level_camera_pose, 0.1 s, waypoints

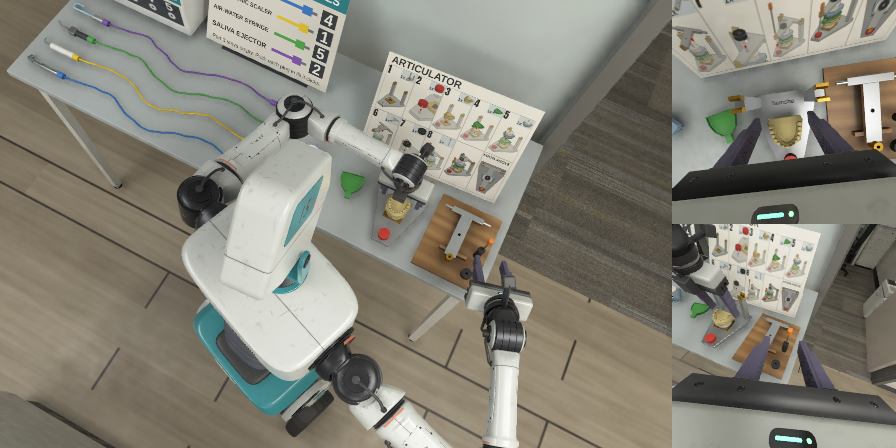R 419 1221 377, 16 64 75, 98 0 -20, 52. L 242 1352 604, 9 98 18, 90 0 -45, 86. Base. Camera 1426, 5 93 36, 100 -5 0
R605805344516564575598500480052 L561838401509598518590500455086 B500500500

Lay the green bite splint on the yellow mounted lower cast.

L556829401511596527591501458046
